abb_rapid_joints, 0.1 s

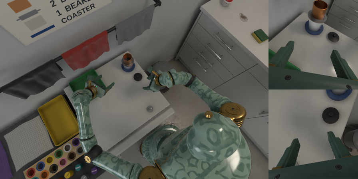R joints 69 11 -40 121 151 165 141, 497 -40 988, 43 27 -86, 53 -84 0, 61. L joints 75 38 -39 84 120 -86 -10, 644 154 1009, 31 -76 -57, -93 -38 1, 80. Torso joints 230. Base. Camera 299 198 1795, 25 -18 -95, -57 -82 0
T_ROB_R: MoveAbsJ [68.9,11.4,-40.1,121.2,150.9,164.8,141.1], vmax, fine, tool0;
T_ROB_R: g_MoveTo 61.0;
T_ROB_L: MoveAbsJ [75.1,37.6,-39.1,83.8,119.5,-86.2,-10.3], vmax, fine, tool0;
T_ROB_L: g_MoveTo 80.1;
Set_torso [229.7];
Set_base [0.0,0.0,0.0];

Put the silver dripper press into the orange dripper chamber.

T_ROB_R: MoveAbsJ [67.9,13.1,-44.2,128.8,154.6,165.2,147.0], vmax, fine, tool0;
T_ROB_R: g_MoveTo 58.0;
T_ROB_L: MoveAbsJ [75.1,37.7,-39.1,83.8,119.5,-86.1,-10.3], vmax, fine, tool0;
